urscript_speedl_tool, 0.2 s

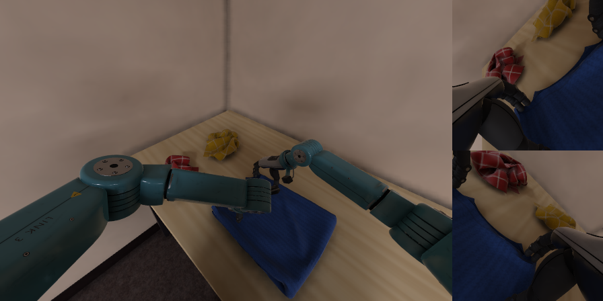R 153 521 441, 1 100 -1, -68 2 73, 73, tips 15 3 125, 21 92 126, 4 91 126. L 9 522 310, 2 100 -2, 68 -2 -73, 73, tips 15 -3 124, 21 -91 125, 4 -91 125. Base. Head 0 40. Camera 1344, 0 64 77, 100 0 0

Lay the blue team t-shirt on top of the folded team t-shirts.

speedl(in_tool([0.003, 0.000, 0.038, 0.00, 0.00, 0.00]), a=5) # right
rq_move(61) # right
set_thumb([0.000, 0.000, 0.000]) # right
set_index([0.000, 0.000, 0.000]) # right
set_middle([0.000, 0.000, 0.000]) # right
speedl(in_tool([-0.001, -0.001, 0.033, 0.00, 0.00, 0.00]), a=5) # left
rq_move(59) # left
set_thumb([0.000, 0.000, 0.000]) # left
set_index([0.000, 0.000, 0.000]) # left
set_middle([0.000, 0.000, 0.000]) # left
set_base([0.000, 0.000, 0.00])
set_head([0.00, 0.00])
